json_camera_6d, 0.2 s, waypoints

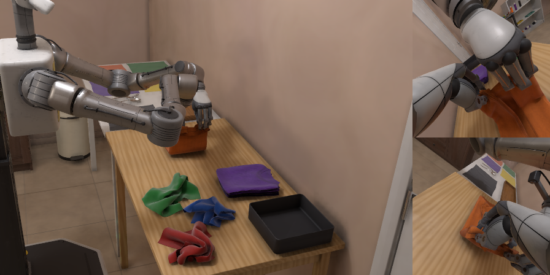R -116 -36 1947, 1 95 32, -30 -31 90, 5, tips 17 42 133, 24 63 135, 6 63 135, -12 60 131. L -23 -49 1980, 4 97 26, -35 -23 91, 4, tips 18 -43 132, 25 -63 135, 7 -64 135, -12 -59 131. Base. Camera 1747, 4 -90 -44
{"right": {"position": [-0.116, -0.036, 1.947], "rotation": [-0.954, 0.102, -0.281, -0.299, -0.305, 0.904], "gripper": 0.005, "thumb": [0.017, 0.042, 0.133], "index": [0.024, 0.063, 0.135], "middle": [0.006, 0.063, 0.135], "ring": [-0.012, 0.060, 0.131]}, "left": {"position": [-0.023, -0.049, 1.980], "rotation": [-0.935, 0.130, -0.330, -0.352, -0.227, 0.908], "gripper": 0.004, "thumb": [0.018, -0.043, 0.132], "index": [0.025, -0.063, 0.135], "middle": [0.007, -0.064, 0.135], "ring": [-0.012, -0.059, 0.131]}, "base": [0.000, 0.000, 0.000]}

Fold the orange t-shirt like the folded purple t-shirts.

{"right": {"position": [-0.123, -0.052, 1.960], "rotation": [-0.954, 0.101, -0.282, -0.299, -0.282, 0.911], "gripper": 0.000, "thumb": [0.018, 0.054, 0.129], "index": [0.023, 0.054, 0.132], "middle": [0.006, 0.060, 0.133], "ring": [-0.011, 0.059, 0.131]}, "left": {"position": [-0.029, -0.064, 1.993], "rotation": [-0.938, 0.123, -0.324, -0.343, -0.193, 0.919], "gripper": 0.000, "thumb": [0.018, -0.054, 0.128], "index": [0.024, -0.054, 0.132], "middle": [0.007, -0.059, 0.133], "ring": [-0.012, -0.058, 0.131]}, "base": [0.000, 0.000, 0.001]}
